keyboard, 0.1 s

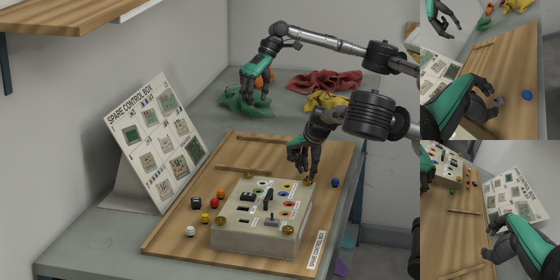R 131 713 2038, 0 100 1, -77 1 -63, 37, tips 15 21 124, 23 72 125, 6 73 125, -10 40 66, -21 39 60. L 255 830 1758, 2 100 0, 39 -1 -92, 31, tips 15 -24 124, 24 -70 125, 7 -70 125, -10 -40 66, -21 -39 60. Base. Camera 898, -1 38 92, 100 2 0

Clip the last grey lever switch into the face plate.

L> f3 w1
